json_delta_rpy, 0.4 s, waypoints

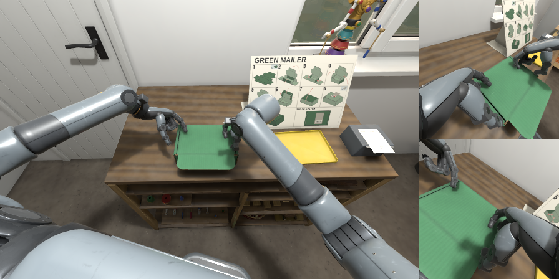R 536 53 862, -29 9 -95, 88 42 -23, 31, tips 17 14 111, 27 79 113, 6 44 75, -13 40 66. L 501 250 886, -37 -58 -73, -93 22 30, 50, tips 17 -1 124, 28 -92 125, 6 -43 75, -13 -40 66. Base. Head 15 52. Camera 123 20 1404, 59 16 -79, 26 -97 0

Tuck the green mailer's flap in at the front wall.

{"right": {"position": {"x": -3.5, "y": -4.3, "z": 5.2}, "rotation": {"roll": -0.2, "pitch": 0.2, "yaw": 0.0}, "grip": 0.69, "thumb": {"thumb_x": -0.4, "thumb_y": -22.7, "thumb_z": 11.8}, "index": {"index_x": 1.9, "index_y": 24.8, "index_z": 11.7}, "middle": {"middle_x": 0.0, "middle_y": 0.2, "middle_z": -0.3}, "ring": {"ring_x": -0.1, "ring_y": 0.0, "ring_z": -0.1}}, "left": {"position": {"x": 16.2, "y": -18.1, "z": 11.6}, "rotation": {"roll": 4.3, "pitch": -2.5, "yaw": 3.9}, "grip": 0.54, "thumb": {"thumb_x": 0.1, "thumb_y": 1.0, "thumb_z": -0.1}, "index": {"index_x": 0.0, "index_y": -0.7, "index_z": -0.1}, "middle": {"middle_x": 0.0, "middle_y": 0.0, "middle_z": 0.1}, "ring": {"ring_x": -0.1, "ring_y": 0.0, "ring_z": 0.1}}}
